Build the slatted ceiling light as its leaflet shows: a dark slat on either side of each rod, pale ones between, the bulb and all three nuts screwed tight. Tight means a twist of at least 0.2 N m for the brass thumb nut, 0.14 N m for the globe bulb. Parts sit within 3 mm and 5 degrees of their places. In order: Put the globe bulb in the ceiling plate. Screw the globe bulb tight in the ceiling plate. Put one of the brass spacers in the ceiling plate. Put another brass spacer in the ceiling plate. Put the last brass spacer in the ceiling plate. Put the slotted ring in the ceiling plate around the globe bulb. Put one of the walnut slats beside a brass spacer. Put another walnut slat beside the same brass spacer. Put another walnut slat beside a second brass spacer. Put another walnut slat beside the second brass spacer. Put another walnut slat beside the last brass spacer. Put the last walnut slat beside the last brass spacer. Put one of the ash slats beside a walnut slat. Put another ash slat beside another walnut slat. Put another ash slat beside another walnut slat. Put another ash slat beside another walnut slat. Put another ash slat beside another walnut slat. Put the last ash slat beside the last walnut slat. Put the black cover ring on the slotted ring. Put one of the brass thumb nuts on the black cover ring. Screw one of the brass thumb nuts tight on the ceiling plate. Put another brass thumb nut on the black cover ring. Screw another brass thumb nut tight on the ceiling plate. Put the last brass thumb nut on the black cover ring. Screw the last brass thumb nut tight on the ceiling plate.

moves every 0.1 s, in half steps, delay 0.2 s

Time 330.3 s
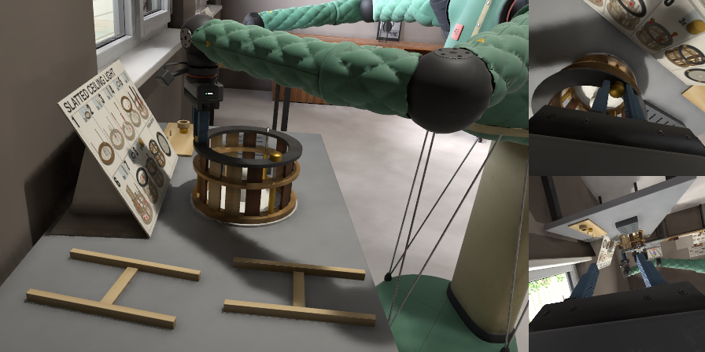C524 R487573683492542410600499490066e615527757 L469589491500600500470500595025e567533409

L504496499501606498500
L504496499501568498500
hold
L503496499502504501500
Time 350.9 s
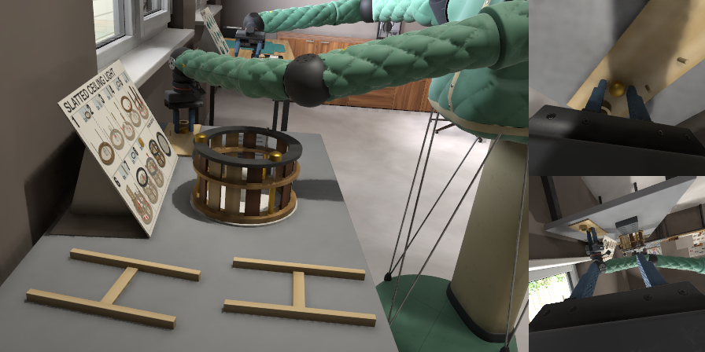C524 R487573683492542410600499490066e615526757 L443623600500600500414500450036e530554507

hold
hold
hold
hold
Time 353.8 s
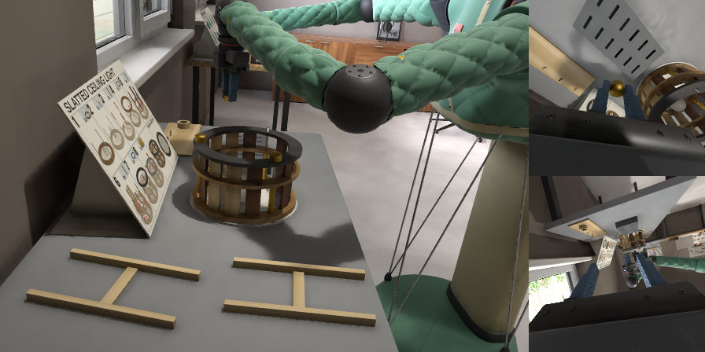C524 R487573683491542410600499490066e615527757 L482580549499600500559500419025e545546441

L564468417501422498500e549482429
L565478415499422497500e554466422
L564492419498426499500e556476429
L552520434500438500500e551506446
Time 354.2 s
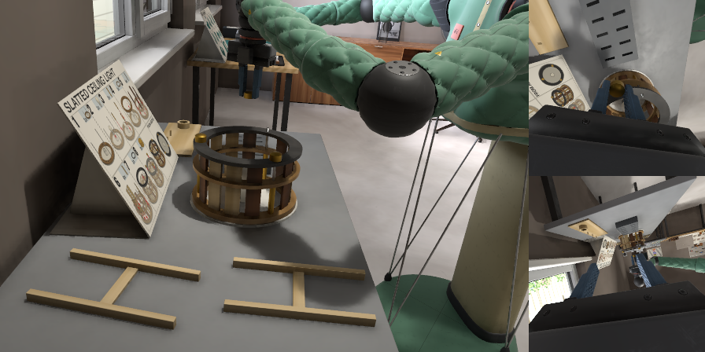C524 R487573683492542410600499490066e615527757 L495573532499600500593501464025e556541423

L537544452501454498500
L520552473501474498500
L510546489
L505528498
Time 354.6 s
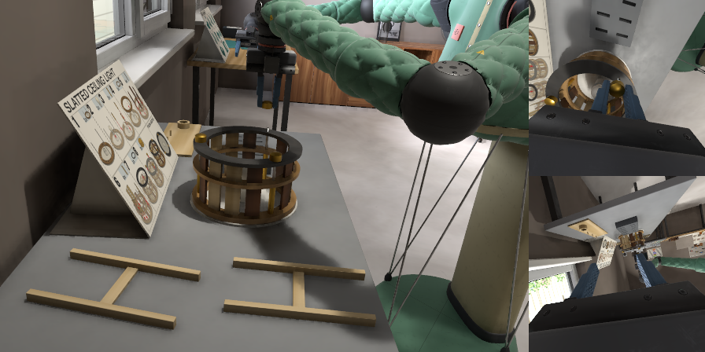C524 R487573683491542410600499490066e615527757 L506576518500600500600500508025e568539410

hold
hold
hold
L501504496
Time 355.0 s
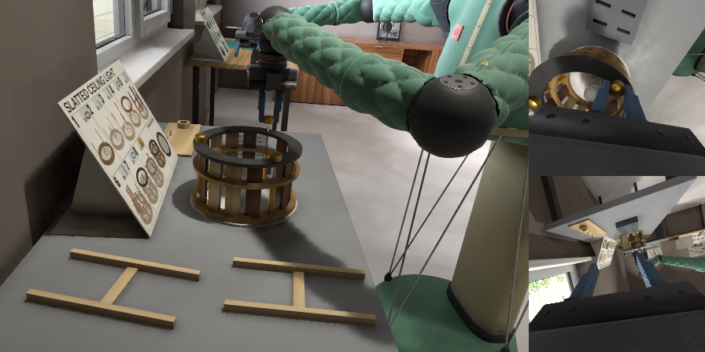C524 R487574683492542410600499490066e615527757 L507583517500600500599500512025e570542408

L501514498
L503516499
L503512499
L503508499
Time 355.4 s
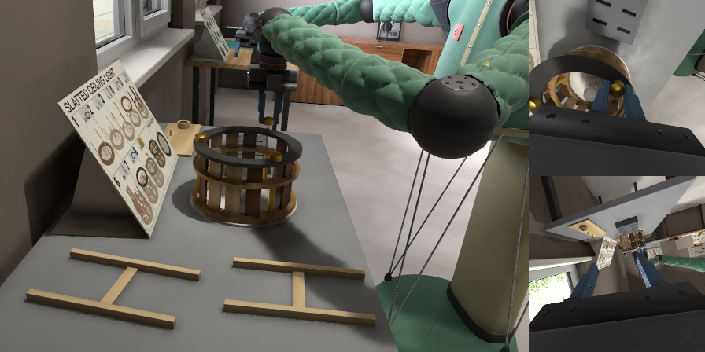C524 R487573683492542410600499490066e615527757 L507585517500600500599500512025e570543408

L503508499500506500500
L503504499500544500500
L503500499500586500500e493488502
L503498499500610500500
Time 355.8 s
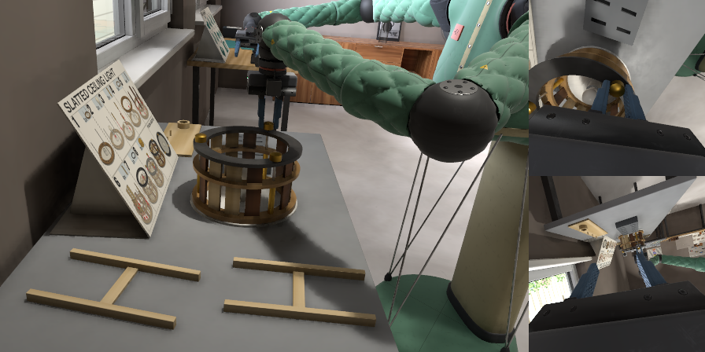C524 R487573683492542410600499490066e615527757 L507587517500600500599500511025e571544409

L503498499500612500500
L503496499500614500500e493488502
L503496499501614498500
L503496499501614498500e490484505
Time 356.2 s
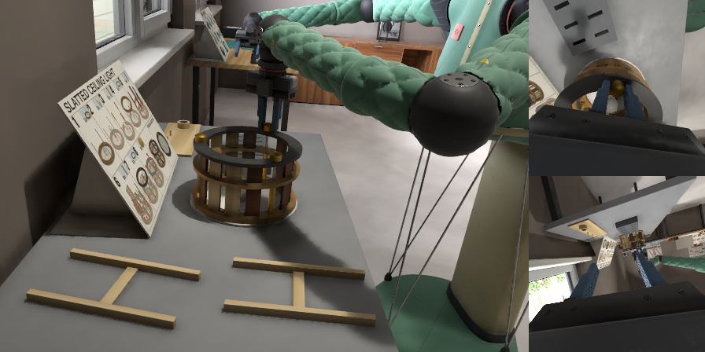C524 R487573683492542410600499490066e615527757 L507588517500600500583500444025e570542408

L503496499502612501500
L503496499500612500500
L503496499500614500500e492488504
L503496499501614498500
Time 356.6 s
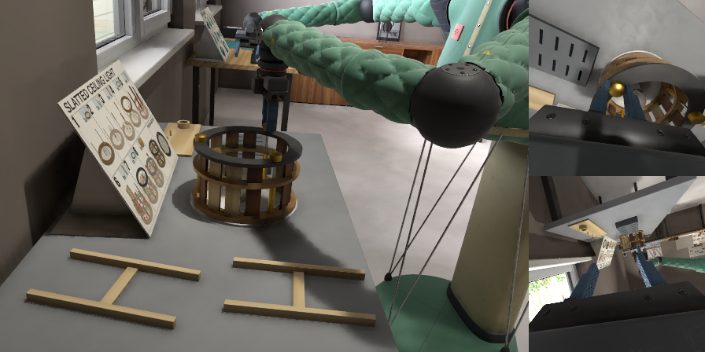C524 R487573683492542410600499490066e615527757 L507588517500600500516500401025e570538407

L503496499500614500500
L503496499500614500500e492488504
L503496499501612498500
L503496499501612498500
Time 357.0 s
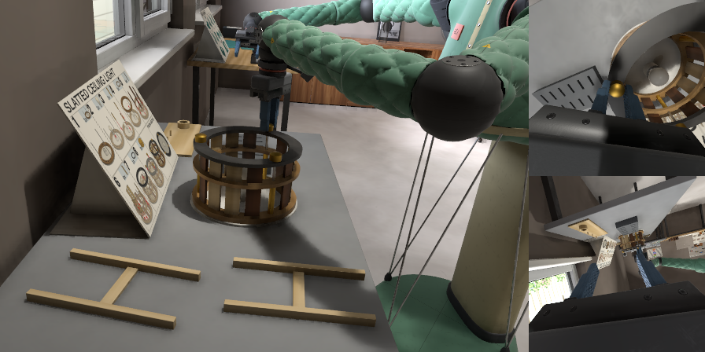C524 R487573683492542410600499490066e615527757 L507588517500600500438500421025e569535407

L503496499502612501500e491490507
L503496499502616501500
L503496499500614500500
L503496499500612500500e492490505
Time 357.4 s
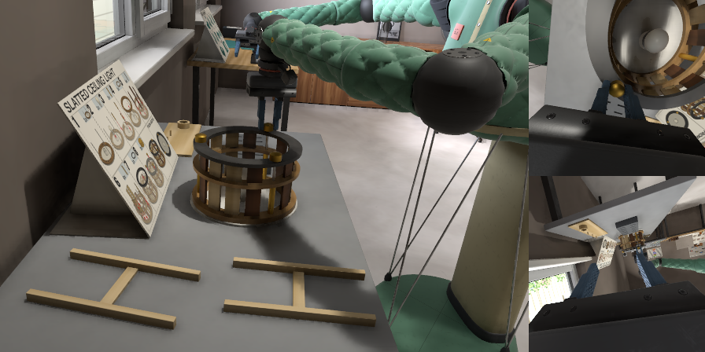C524 R487573683492542410600499490066e615527757 L507588517500600500400500490025e569533407

L503496499501614498500
L503496499501614498500
L503496499500614500500e492490505
L503496499500614500500
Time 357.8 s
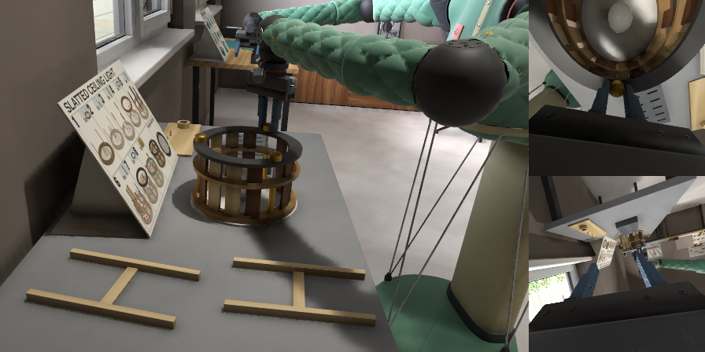C524 R487573683492542410600499490066e615527757 L507588517500600500425500566025e569530407

L503496499500612500500
L503496499500612500500e491492507
L503496499500612500500
L503496499500616500500
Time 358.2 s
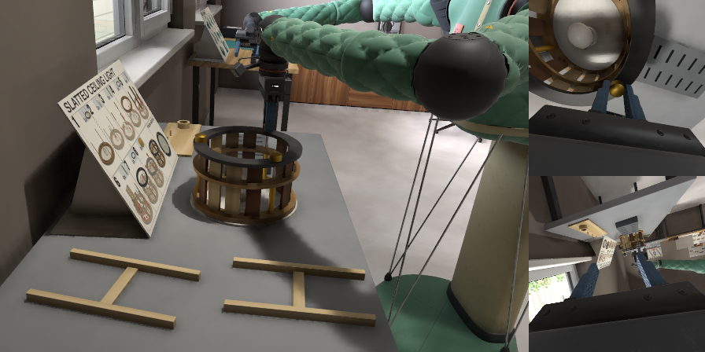C524 R487573683492542410600499490066e615527757 L507588517500600500497500600025e568528407

L503496499501606498500
L503496499501568498500e491496507
L503496499502528501500
L503496499502506501500
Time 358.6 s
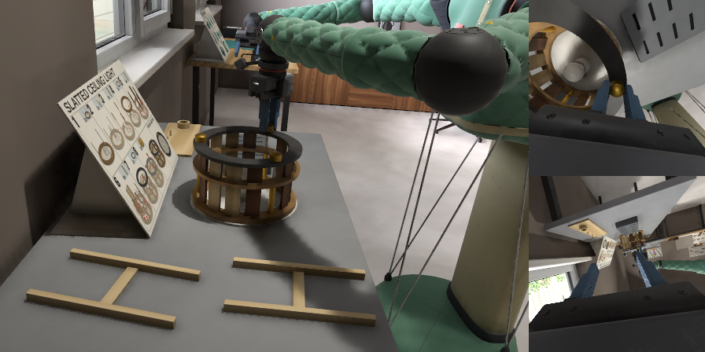C524 R487573683492542410600499490066e615527757 L507588517500600500570500572025e568526407

hold
L503496499500500500510
L503496499500500500509
hold
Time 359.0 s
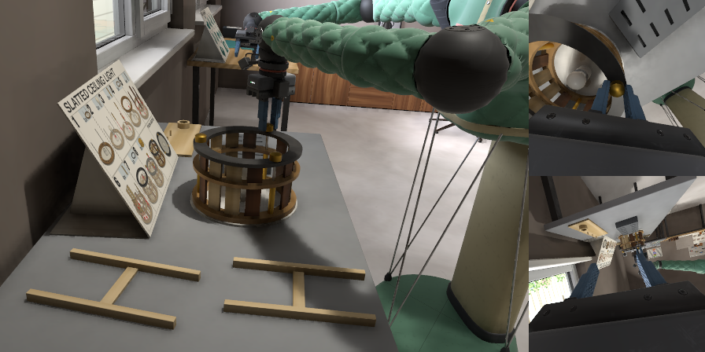C524 R487573683492542410600499490066e615527757 L507588517500600500578500563025e568525407

hold
L501498498500492500500
L501498498500454500500
L503498499500412500500e493510508
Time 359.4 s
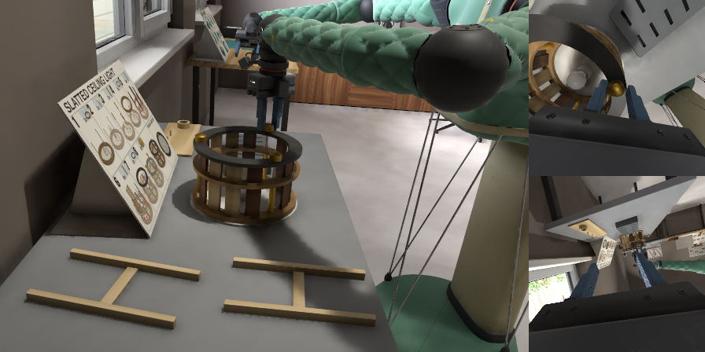C524 R487573683492542410600499490066e615527757 L507588517500600500578500563034e568525407

L503498499500392500500
L503496499500386500500
L503498499500386500500e493512508
L503498497499388502500
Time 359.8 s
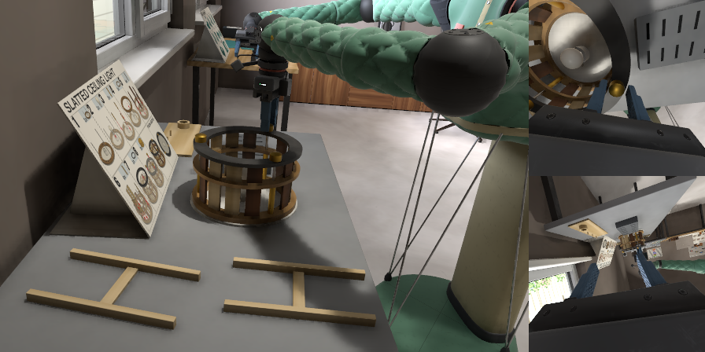C524 R487573683492542410600499490066e615527757 L507588517500600500526500596034e568527407

L501498498499388502500
L503498499500386500500e495516507
L503498499500386500500
L503496497500386500500
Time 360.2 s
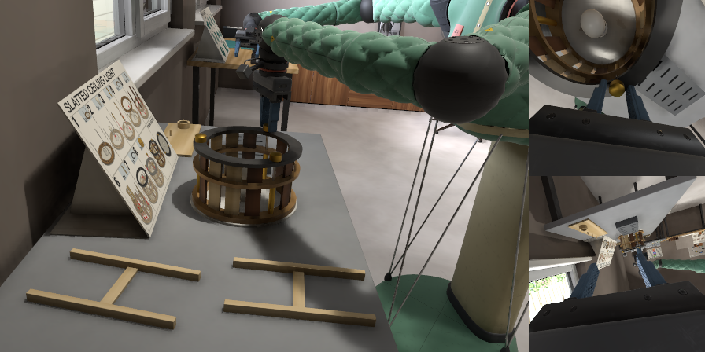C524 R487573683492542410600499490066e615527757 L507588517500600500447500585034e569529407

L503498499500384500500e492510510
L501498498500384500500
L501498498500386500500
L503498499500388500500
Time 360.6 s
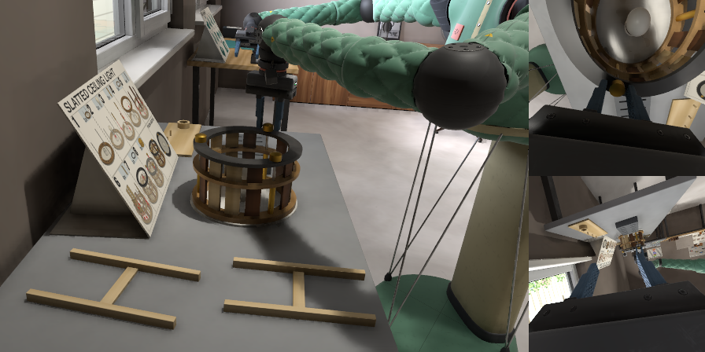C524 R487573683492542410600499490066e615527757 L507588517500600500402500519034e569531407

L503498499500388500500e495514507
L503498499500386500500
L503496499498384499500
L503498499498384499500
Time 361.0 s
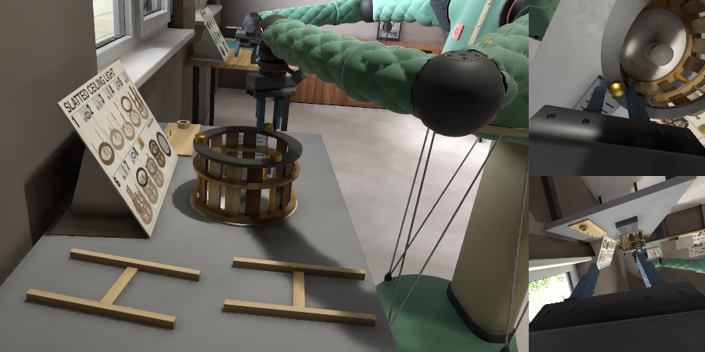C524 R487573683492542410600499490066e615527757 L507588517500600500419500442034e569534407

L501498498499386502500e495514507
L501498496499388502500
L503496497500386500500
L503498499500384500500e495518509
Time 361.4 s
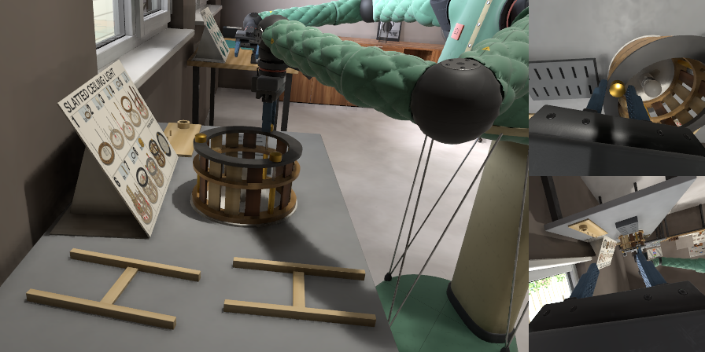C524 R487574683492542410600499490066e615527757 L507588517500600500488500401034e570537407

L503498499500388500500
L503498499500388500500
L503498499500386500500e497520508
L501498498499386502500
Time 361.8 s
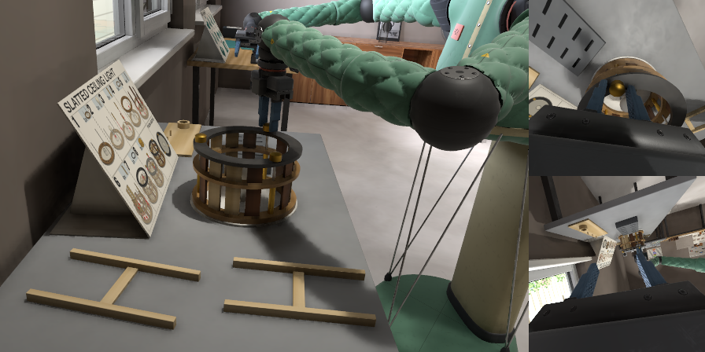C524 R487573683492542410600499490066e615527757 L507588517501600500564500424034e570539408

L503498499499386502500e497518508
L503498499500396500500
L503496497500432500500
L503498497500474500500
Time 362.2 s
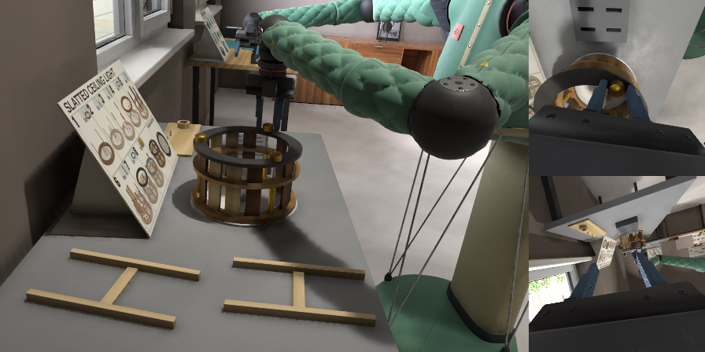C524 R487573683492542410600499490066e615527757 L507588517500600500600500495034e570543408

L501498498
L501498498500500500466
hold
hold
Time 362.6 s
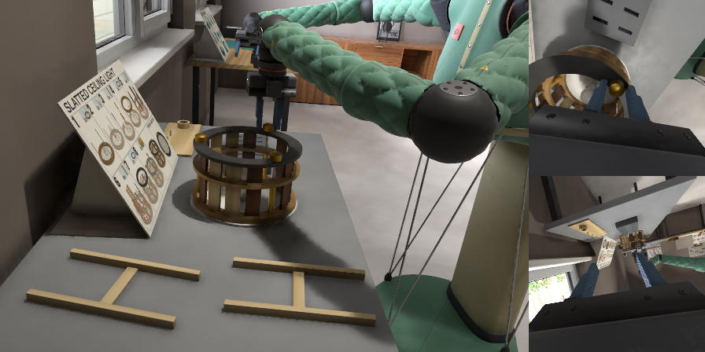C524 R487573683492542410600499490066e615527757 L507588517500600500599500516034e571545409

hold
L503496499500508500500
L503496499500546500500e492492504
L503496499500588500500
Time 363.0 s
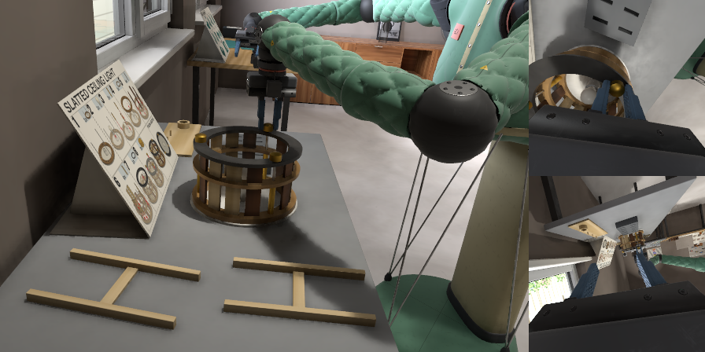C524 R487573683492542410600499490066e615527757 L507588517501600500599499516025e571545409

L503498499502610501500
L503498499502612501500e490482505
L503496499500614500500
L503496499500616500500
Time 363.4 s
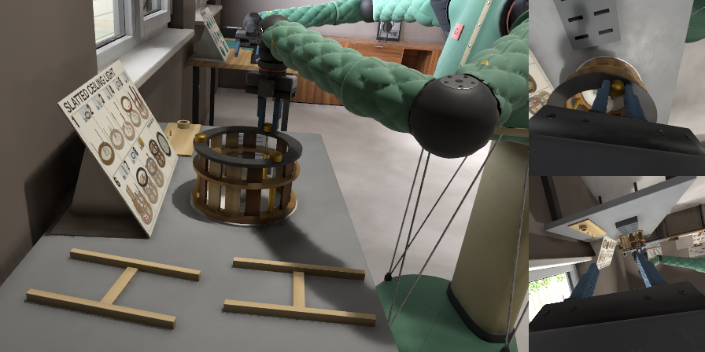C524 R487573683492542410600499490066e615527757 L507588517500600500590500456025e570542408

L503496499500616500500
L503496499500612500500e492488504
L503496499501614498500
L503496499501614498500
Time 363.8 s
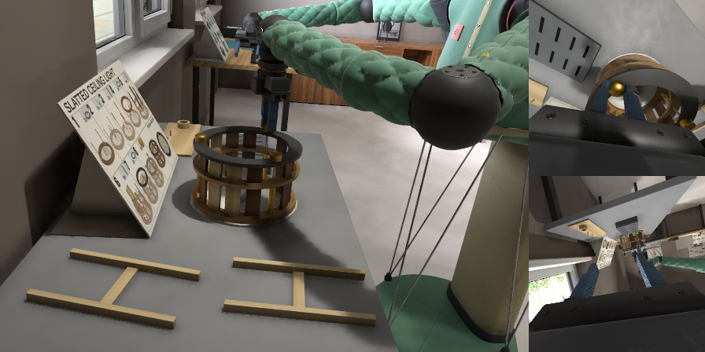C524 R487573683492542410600499490066e615527757 L507588517500600500528500404025e570539408

L503496499502616501500e492488505
L503496499502614501500
L503496499500614500500
L503496499501614498500e488488509
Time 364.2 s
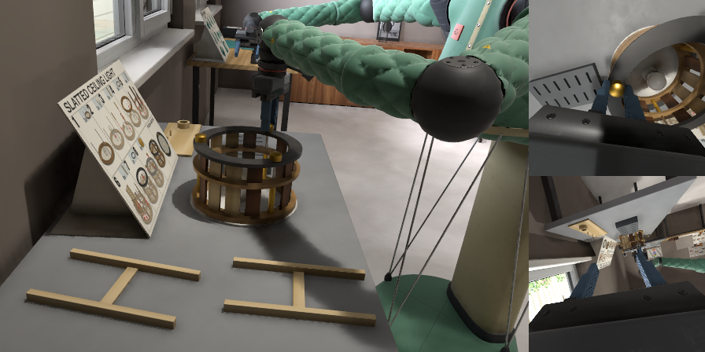C524 R487573683492542410600499490066e615527757 L507588517500600500449500414025e569536407

L503496499501616498500
L503496499500614500500
L503496499502614501500e491488507
L503496499503614499500
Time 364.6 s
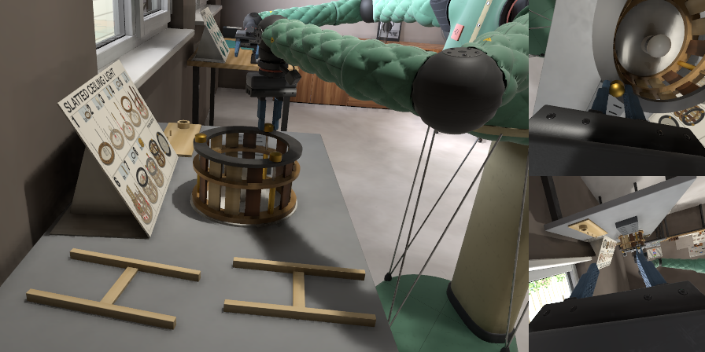C524 R487573683492542410600499490066e615527757 L507588517500600500402500479025e569533407

L503496499500616500500
L503496499500612500500
L503496499500614500500e491492507
L503496499500614500500
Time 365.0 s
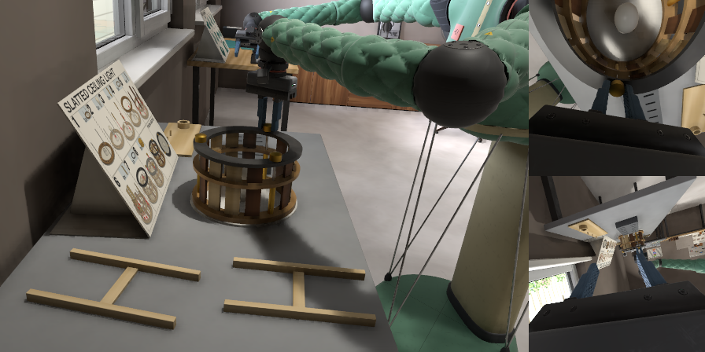C524 R487573683492542410600499490066e615527757 L507588517500600500418500558025e569531407

L503496499500616500500e492490505
L503496499500614500500
L503496499500612500500e491492507
L503496499500614500500
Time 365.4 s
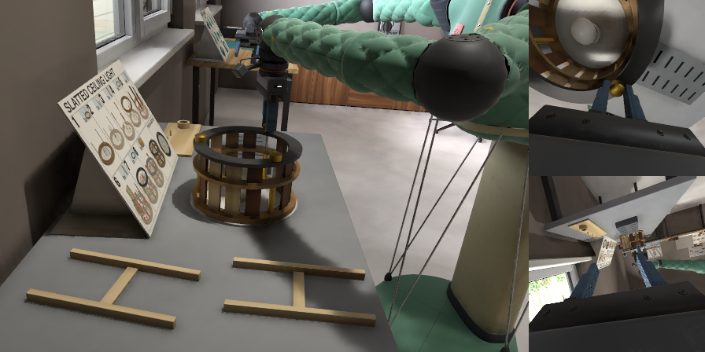C524 R487573683492542410600499490066e615527757 L507588517500600500487500599025e569528407

L503496499501614498500e492492505
L503496499501608498500
L503496499500568500500
hold
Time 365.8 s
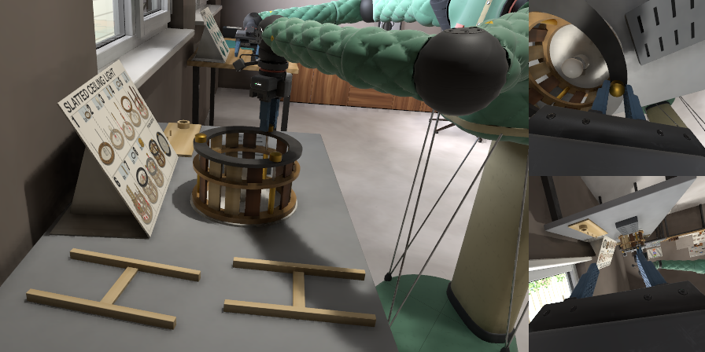C524 R487573683492542410600499490066e615527757 L507588517500600500563500577025e568526407

hold
hold
L503496499500500500510
L503496499500500500509
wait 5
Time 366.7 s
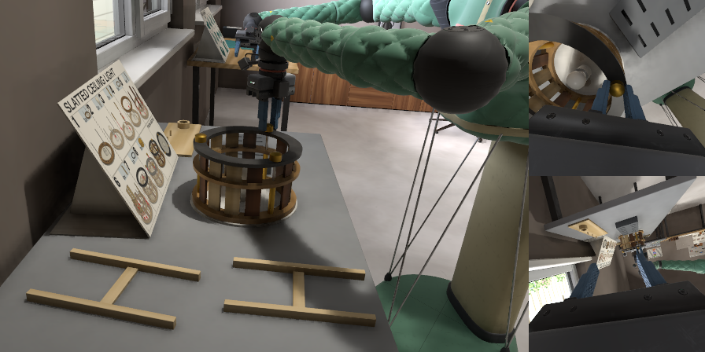C524 R487573683492542410600499490066e615527757 L507588517500600499578500563025e568526407

hold
hold
hold
L501498498502476501500
L501498498502432501500e493502508
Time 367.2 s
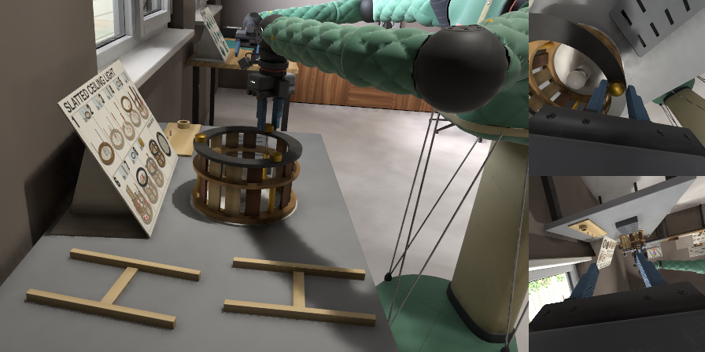C524 R487573683492542410600499490066e615527757 L507588517500600499578500563034e568526407

L503498499500400500500
L503496499500388500500
L503498499500386500500
L501498498500386500500e492512510
